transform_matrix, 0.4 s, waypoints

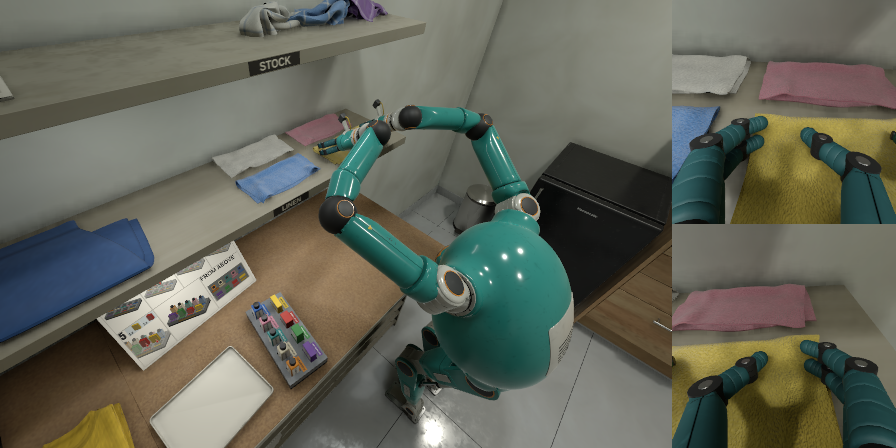R 659 -55 415, 85 3 -53, 4 -100 0, 37, tips 0 -27 146, 12 25 147, -12 30 146. L 651 106 415, 85 3 -53, 4 -100 0, 37, tips 0 27 146, 12 -26 147, -12 -29 146. Base. Camera -34 740 949, 50 -51 -70, -68 -73 5
right matrix: 0.527 0.043 0.849 0.659 0.026 -0.999 0.034 -0.055 0.849 0.005 -0.528 0.415; gripper: 0.037; thumb: 0.000 -0.027 0.146; index: 0.012 0.025 0.147; middle: -0.012 0.030 0.146
left matrix: 0.530 0.041 0.847 0.651 0.024 -0.999 0.034 0.106 0.847 0.002 -0.531 0.415; gripper: 0.037; thumb: 0.000 0.027 0.146; index: 0.012 -0.026 0.147; middle: -0.012 -0.029 0.146
base: 0.000 0.000 0.000

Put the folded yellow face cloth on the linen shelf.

right matrix: 0.528 0.042 0.848 0.660 0.024 -0.999 0.034 -0.058 0.849 0.003 -0.529 0.414; gripper: 0.044; thumb: 0.000 -0.030 0.146; index: 0.012 0.027 0.147; middle: -0.012 0.035 0.147
left matrix: 0.530 0.042 0.847 0.651 0.024 -0.999 0.034 0.109 0.847 0.002 -0.531 0.415; gripper: 0.043; thumb: 0.000 0.030 0.146; index: 0.012 -0.028 0.147; middle: -0.012 -0.033 0.146
